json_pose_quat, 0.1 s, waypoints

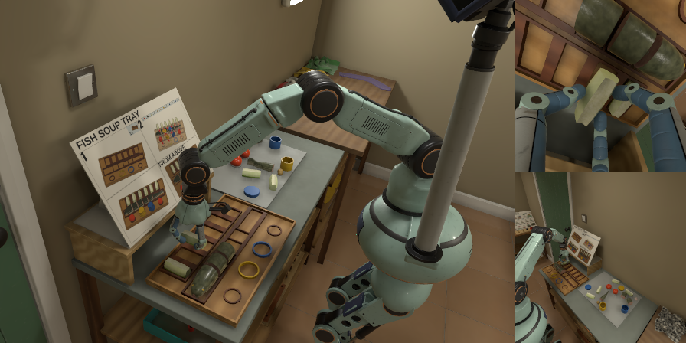R 500 364 89, 0 -1 -100, 2 100 -1, 37, tips 0 -29 146, 22 12 146, -22 13 146. Base. Camera 90 1057 885, 27 -78 -56, -91 -40 11
{"arm": {"position": [0.500, 0.364, 0.089], "rotation": [0.001, 0.011, 1.000, -0.003], "gripper": 0.037, "thumb": [0.000, -0.029, 0.146], "index": [0.022, 0.012, 0.146], "middle": [-0.022, 0.013, 0.146]}, "base": [0.000, 0.000, 0.000]}

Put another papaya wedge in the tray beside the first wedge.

{"arm": {"position": [0.504, 0.367, 0.071], "rotation": [0.002, 0.028, 1.000, 0.002], "gripper": 0.022, "thumb": [0.000, -0.023, 0.145], "index": [0.021, 0.008, 0.145], "middle": [-0.020, 0.008, 0.144]}}
